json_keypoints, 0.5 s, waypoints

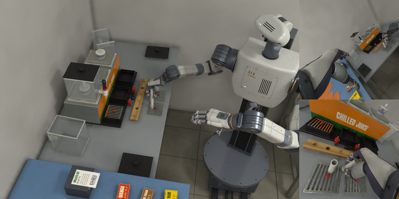R 210 -570 50, 21 2 -98, 11 -99 0, 10, tips 15 33 124, 24 58 125, 6 58 125, -10 40 62, -21 40 56. L 573 -88 458, 0 -36 -93, 0 93 -36, 96, tips 15 12 123, 21 -106 124, 4 -106 125, -13 -107 122, -28 -104 102. Base. Camera 1433 153 1527, -59 -35 -73, -52 85 1
{"right": {"points": [185.3, -572.8, 167.6, 208.9, -554.8, 50.4, 212.1, -585.0, 50.3], "thumb": [15.2, 32.7, 124.5], "index": [23.8, 58.2, 125.3], "middle": [6.1, 57.8, 125.5], "ring": [-9.5, 40.2, 61.8], "little": [-21.3, 39.6, 56.1]}, "left": {"points": [573.0, -44.8, 569.9, 572.8, -33.9, 437.1, 573.2, -142.1, 478.8], "thumb": [15.0, 12.0, 123.1], "index": [21.1, -105.6, 124.2], "middle": [4.0, -106.2, 125.3], "ring": [-12.6, -106.9, 121.5], "little": [-28.1, -104.4, 102.2]}, "base": [0.0, 0.0, 0.000]}

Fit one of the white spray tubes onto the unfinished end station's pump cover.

{"right": {"points": [185.3, -573.5, 181.7, 209.4, -560.5, 64.4, 211.6, -580.3, 64.4], "thumb": [16.2, 40.9, 122.4], "index": [22.6, 53.6, 123.5], "middle": [6.0, 53.5, 123.6], "ring": [-10.5, 41.2, 57.4], "little": [-20.9, 40.5, 52.0]}, "left": {"points": [572.9, -44.7, 570.0, 572.7, -33.8, 437.2, 573.2, -142.0, 478.9]}, "base": [0.1, 0.0, 0.000]}
